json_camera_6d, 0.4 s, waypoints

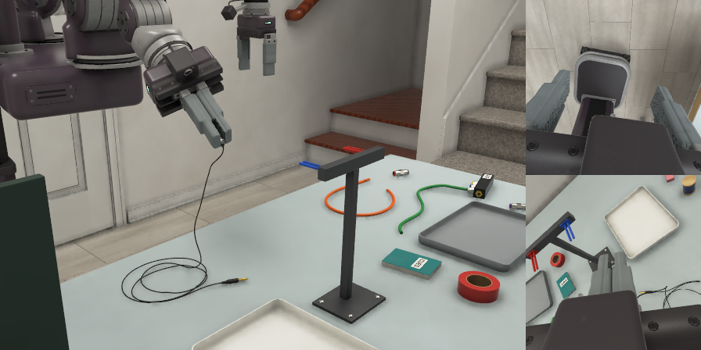R -57 -54 710, 51 76 -41, -86 44 -27, 5. L -16 -261 1339, 0 94 34, 58 28 -77, 94. Camera 413, 0 -94 -34
{"right": {"position": [-0.057, -0.054, 0.710], "rotation": [0.027, -0.486, -0.874, -0.859, 0.436, -0.269], "gripper": 0.005}, "left": {"position": [-0.016, -0.261, 1.339], "rotation": [0.817, -0.193, 0.543, 0.577, 0.275, -0.769], "gripper": 0.094}}

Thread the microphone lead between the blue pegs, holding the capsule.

{"right": {"position": [0.009, -0.068, 0.694], "rotation": [0.075, -0.825, -0.561, -0.724, 0.341, -0.599], "gripper": 0.006}, "left": {"position": [-0.015, -0.260, 1.338], "rotation": [0.817, -0.194, 0.543, 0.577, 0.274, -0.770], "gripper": 0.094}}
